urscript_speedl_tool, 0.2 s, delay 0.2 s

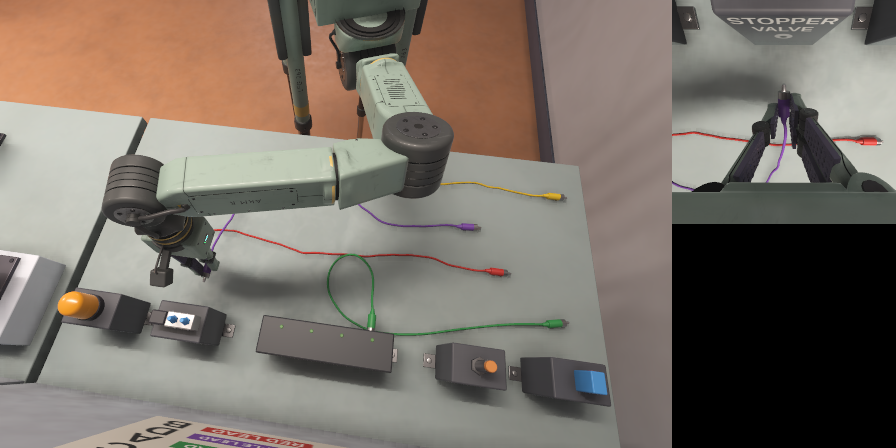R -250 613 171, -1 100 -9, -99 0 14, 14. Base. Camera 677, -1 93 38, 100 1 0

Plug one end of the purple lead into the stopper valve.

speedl(in_tool([0.088, -0.003, 0.006, 0.00, 0.00, 0.00]), a=5)
rq_move(255)
set_base([0.000, 0.000, 0.00])
